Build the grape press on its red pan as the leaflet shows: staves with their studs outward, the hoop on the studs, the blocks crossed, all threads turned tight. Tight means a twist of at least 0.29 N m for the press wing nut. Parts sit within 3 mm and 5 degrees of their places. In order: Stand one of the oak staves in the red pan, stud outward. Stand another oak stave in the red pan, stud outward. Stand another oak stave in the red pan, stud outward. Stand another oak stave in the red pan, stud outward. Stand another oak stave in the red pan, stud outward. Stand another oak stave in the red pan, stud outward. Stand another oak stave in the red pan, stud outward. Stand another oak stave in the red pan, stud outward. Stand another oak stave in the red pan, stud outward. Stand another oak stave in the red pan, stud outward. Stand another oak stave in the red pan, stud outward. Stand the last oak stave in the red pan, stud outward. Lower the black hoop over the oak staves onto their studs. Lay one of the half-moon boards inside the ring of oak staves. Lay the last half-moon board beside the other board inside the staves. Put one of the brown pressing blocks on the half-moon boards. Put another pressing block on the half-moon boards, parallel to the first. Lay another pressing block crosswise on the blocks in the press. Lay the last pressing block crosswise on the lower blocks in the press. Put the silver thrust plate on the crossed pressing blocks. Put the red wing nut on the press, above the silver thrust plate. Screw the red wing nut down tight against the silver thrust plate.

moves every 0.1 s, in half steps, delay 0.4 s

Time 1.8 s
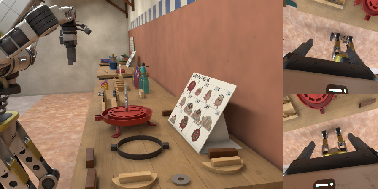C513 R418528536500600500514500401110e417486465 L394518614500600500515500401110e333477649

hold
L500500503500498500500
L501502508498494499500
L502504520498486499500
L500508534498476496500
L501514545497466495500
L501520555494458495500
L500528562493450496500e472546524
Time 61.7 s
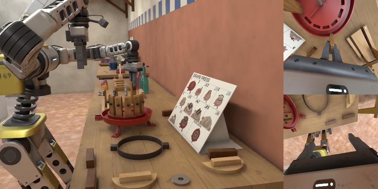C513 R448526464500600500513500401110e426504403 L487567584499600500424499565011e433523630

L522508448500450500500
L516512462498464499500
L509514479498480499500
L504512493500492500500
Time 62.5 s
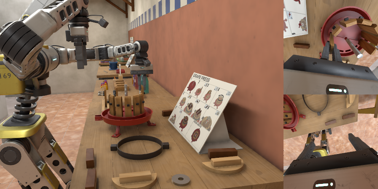C513 R448526463500600500513500401110e426504403 L498568559500600499401500487011e447522608

L500510500501498498500
L499520502
L499528502
L500528500
L500522500
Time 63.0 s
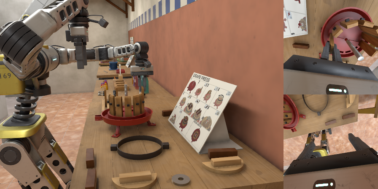C513 R448526464500600500513500401110e426504403 L499569558500600499401500486011e447523608

L500514500
L500508500
hold
hold
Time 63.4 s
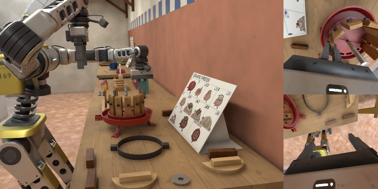C513 R448526464500600500513500401110e426504403 L498574559500600500401500485011e447525609

L500500500500500500515
hold
hold
hold
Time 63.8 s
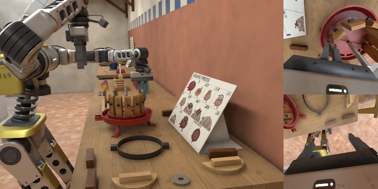C513 R447526464500600500513500401110e426504403 L498576559500600500401500485011e447526609

L500498500
L500486500
L500468500
L496444505
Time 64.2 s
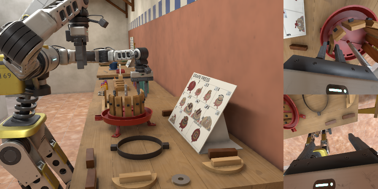C513 R447526464500600500513500401110e426504403 L498576559500600500401500485026e447526609

L490430515
L471436544
L450458576e457478576
L437482598
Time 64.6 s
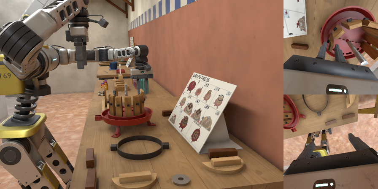C513 R448526464500600500513500401110e426504403 L498572559500600500401500485026e447525609

L430500606
L429516607
L429522607
L426524608
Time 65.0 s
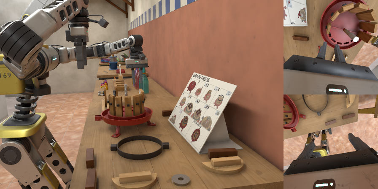C513 R448526464500600500513500401110e426504403 L491560570501600500401501485026e442519618

L426524608500500500503
L429524607
L429524607
L429524607500502503500
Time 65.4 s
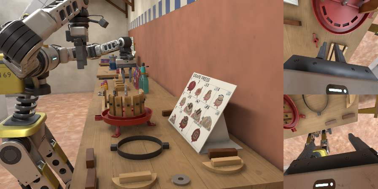C513 R448526464500600500513500401110e426504403 L475563593501600500401501485026e424521637

L430522606
L430522606
L431522604
L434524598e412496497
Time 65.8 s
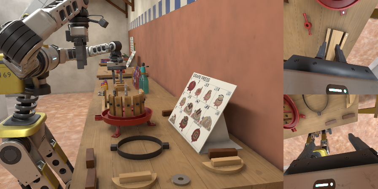C513 R448526464500600500513500401110e426504403 L460568616501600499401501485029e399523650

L440524588e426496495
L456524565e453496494
L471524544e470496496
L486522523e487500497
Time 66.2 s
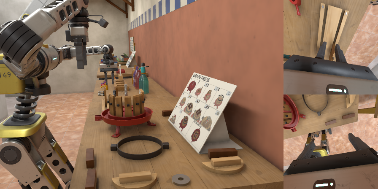C513 R447526464500600500513500401110e426504403 L445573639501600499401501486029e376522653

L495514509
L499508502
hold
hold
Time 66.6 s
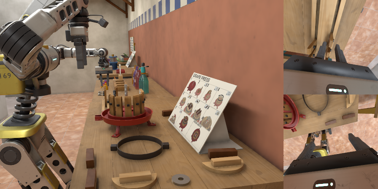C513 R447526464500600500513500401110e426504403 L436578651501600499401500486029e364521651

hold
L500514500
L500528500502500501500
L500540500
L501542498
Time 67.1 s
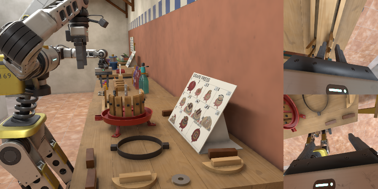C513 R447526464500600500513500401110e426504403 L436580652501600500401501486029e363521651

L500534500
L500520500500500500471
hold
hold
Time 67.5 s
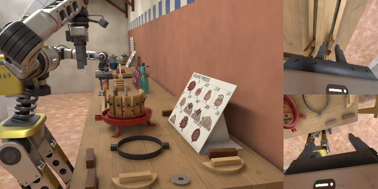C513 R448526464500600500513500401110e426504403 L436585652500600500401500486029e364521651

hold
L500500500
L500488500
L500472500
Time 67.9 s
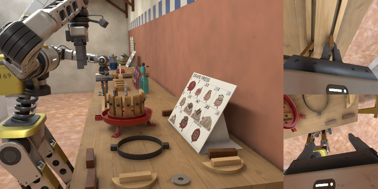C513 R447526463500600500513500401110e426504403 L436590652500600500401500486011e365521651

L501448498
L504432495500502500500
L515434479500518500500
L529446459500538500500
L543462439502556501500
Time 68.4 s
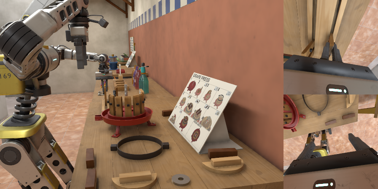C513 R448526464500600500513500401110e426504403 L436586652500600500401500486011e364521651

L551476426502566501500
L555486421500570500500
L555492421499570502500e578506500
Re497496500 L555494421500570500500e579500496
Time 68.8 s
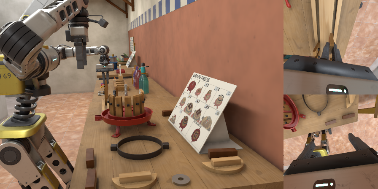C513 R447526464500600500513500401110e426504403 L439573647500600500400500500011e367521652

L555494421498570499500
L555492421498570499500
L555494421500570500500
L555496421500570500500
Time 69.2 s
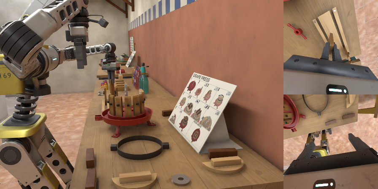C513 R447526464500600500513500401110e426504403 L452570629499600501416499554011e382523653

L554494423500570500500
L554492423498572499500
L555494421498572499500
L555494421500570500500
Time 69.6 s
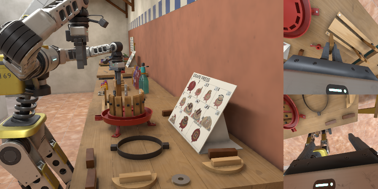C513 R448526464500600500513500401110e425504403 L464568612500600501455499589011e401523649

L554494420500570500500
L554494420498570499500e567488444
L554494423498570499500
L549496429498564499500
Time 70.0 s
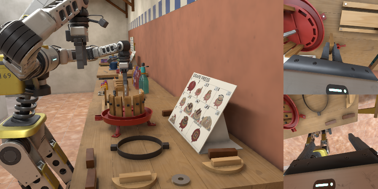C513 R447526464500600500513500401110e425504403 L476567595500600500507500600011e419524641

L541502438500556497500
L533508454500544497500
L524512468500530500500
L513514482500516500500
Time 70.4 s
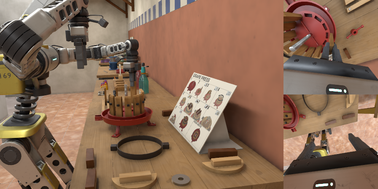C513 R447526464500600500513500401110e425504403 L488566578500600500556500583011e434522628

L504512493
L501506498
L500502500500500500500
hold
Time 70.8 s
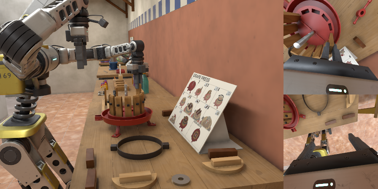C513 R448526464500600500513500401110e425504403 L494568569500600500577500563011e441522618

hold
L499500504502500501500
L499502504503502503500
L499510502
L498520499
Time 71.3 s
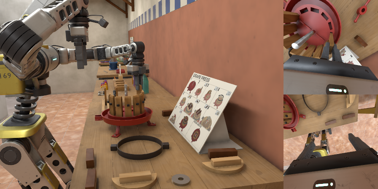C513 R448526464500600500513500401110e425504403 L494569568501600500578500562011e442523618

L500530500
L500536500
L499544502
L498546506
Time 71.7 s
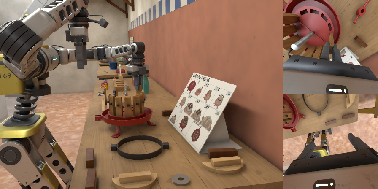C513 R448526463500600500513500401110e425504403 L494570569500600501579500561011e442523617

L498542509
hold
L495540509
hold
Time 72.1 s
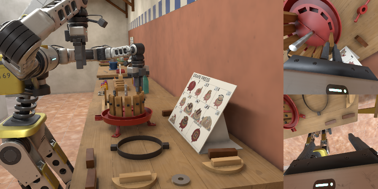C513 R447526463500600500513500401110e425504403 L494571568501600501579499561012e442524617

L495538509
L495528509
L495516509502498504500
L495502509499498502500
L496492507496500499500
L500486503494500495500
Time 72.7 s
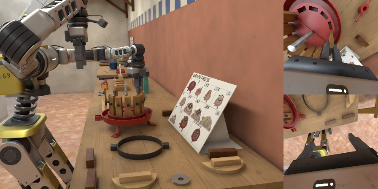C513 R447526463500600500513500401110e425504403 L495572568502600500579499561011e442525617

L501484498492500494500
hold
L500498500
hold
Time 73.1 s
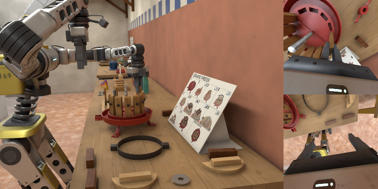C513 R448526464500600500513500401110e425504403 L494571569501600499579500562011e441525619

hold
L501512498498500499500
L500524497
L498534499498500499500
L500534500
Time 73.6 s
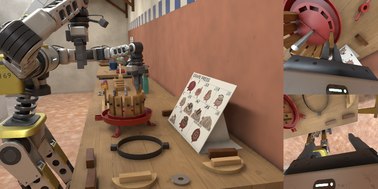C513 R448526464500600500513500401110e425504403 L494569569504600495579500562011e440524621

L500528500
L500518500
hold
hold
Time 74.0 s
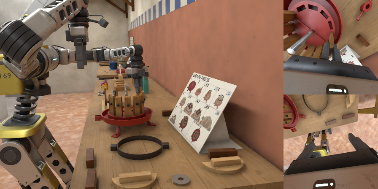C513 R448526464500600500513500401110e425504403 L494572568505600495579500562011e440526621

hold
L500500500500500500515
hold
hold
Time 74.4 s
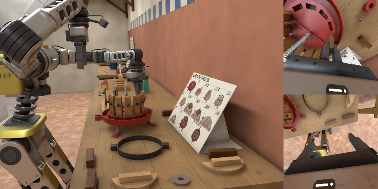C513 R447526464500600500513500401110e425504403 L494578568505600494579500562011e439528621

hold
L500492500
L500478500
L501458498
L500436500
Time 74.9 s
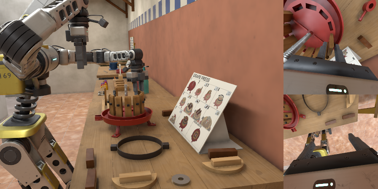C513 R447526464500600500513500401110e425504403 L494578568505600494579500562026e439528621

L494430513500502500500
L484444538500506500500
L472468571502510501500
L461490600502514501500
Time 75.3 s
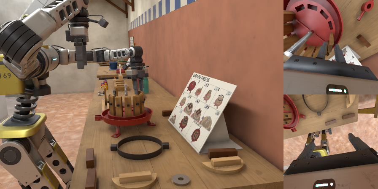C513 R448526464500600500513500401110e425504403 L494573568505600494579499562026e440526621

L454508615502516504500
L450518620502518504500
L451520621503518503500
L451522621503518503500
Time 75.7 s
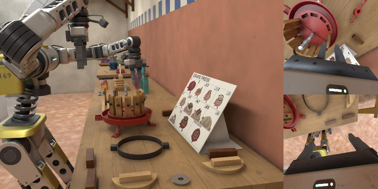C513 R448526463500600500513500401110e425504403 L491561576505600494581499558026e435521626

L453522619502518501500
L451522618502518501500
L451520618504518501503
L453520619504518501500
